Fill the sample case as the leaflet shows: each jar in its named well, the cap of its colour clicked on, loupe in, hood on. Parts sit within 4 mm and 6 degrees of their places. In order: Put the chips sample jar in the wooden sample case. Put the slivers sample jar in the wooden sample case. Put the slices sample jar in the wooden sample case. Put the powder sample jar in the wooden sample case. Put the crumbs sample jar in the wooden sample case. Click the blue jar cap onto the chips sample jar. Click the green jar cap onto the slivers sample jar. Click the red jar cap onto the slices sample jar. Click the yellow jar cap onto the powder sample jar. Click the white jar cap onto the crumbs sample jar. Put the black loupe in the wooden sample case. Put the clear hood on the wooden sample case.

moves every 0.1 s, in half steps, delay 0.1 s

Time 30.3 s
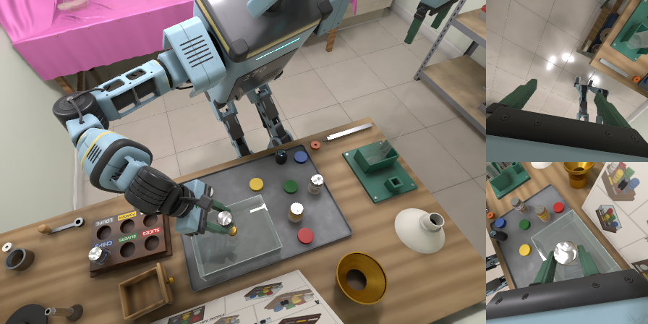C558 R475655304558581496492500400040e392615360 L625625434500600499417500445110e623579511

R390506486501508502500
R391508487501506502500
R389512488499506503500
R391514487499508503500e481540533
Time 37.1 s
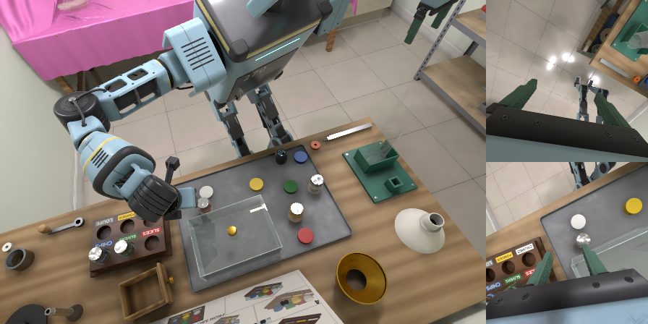C558 R447664322495594535599499516055e394613358 L626625434501600500417500445110e623579511

R539522517497482499500
R540530519
R530532515500500500500
R515530508
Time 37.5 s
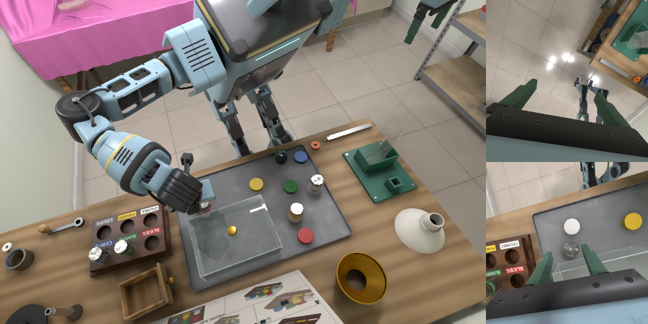C558 R455669326491594533596500528055e399610355 L626625434501600500417500445110e623579511

R505522503
R502512499
R500506500
R500502500
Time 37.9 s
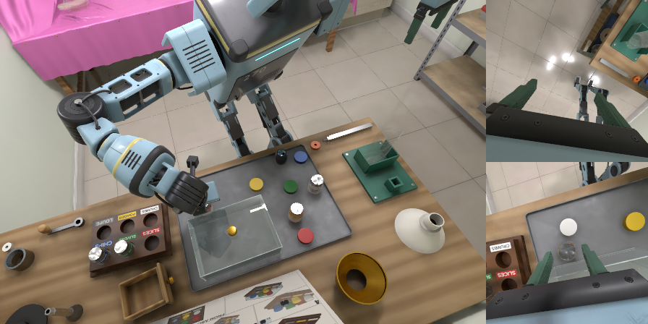C558 R457673327491594533596500528055e400610354 L625625434501600499417500445110e623579511

hold
hold
R498514501
R498528501
R498536501
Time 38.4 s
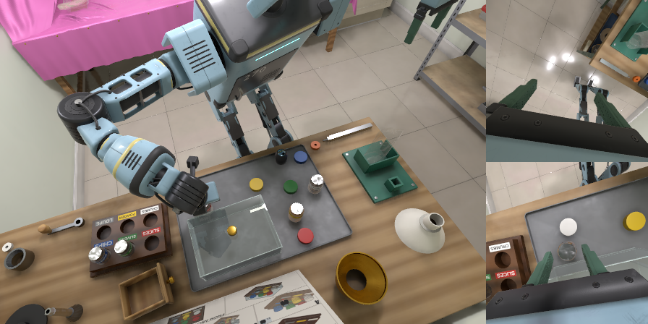C558 R456674327491594532596499528055e400610354 L626625434501600499417500445110e623579511

R498536501
R498534501
R500526500500500500500
R500514500
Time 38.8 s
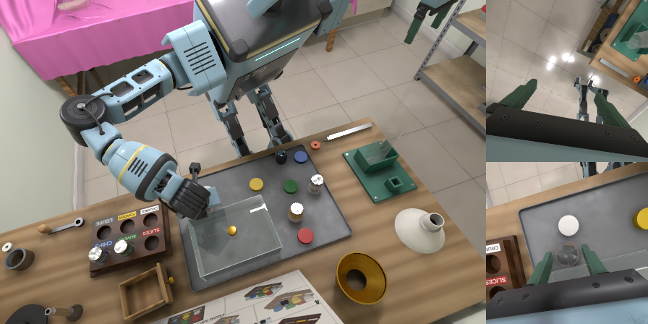C558 R456682327491594533596499528055e400612353 L625625434501600499417500445110e623579511

hold
hold
R500500500500500500472
hold
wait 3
